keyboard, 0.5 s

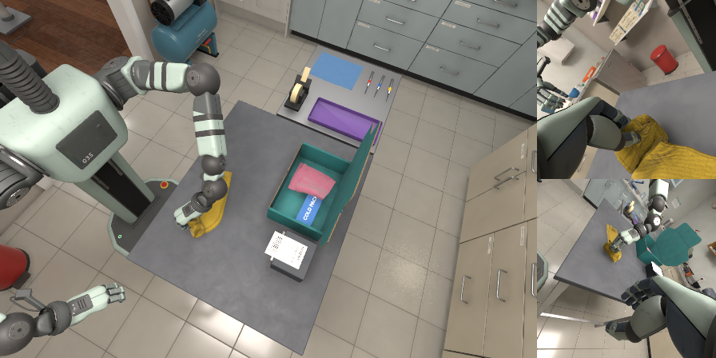R -370 774 34, 1 100 0, 82 -1 57, 40, tips 13 13 104, 17 66 105, 3 65 105, -10 66 102. L -224 878 276, -11 99 -7, 88 12 47, 4, tips 12 -29 106, 16 -46 107, 2 -44 107, -11 -38 103. Base. Camera 929, 5 89 44, 100 -5 0

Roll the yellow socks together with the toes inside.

L> d27 f10 w13 k14 q6 j23 x4
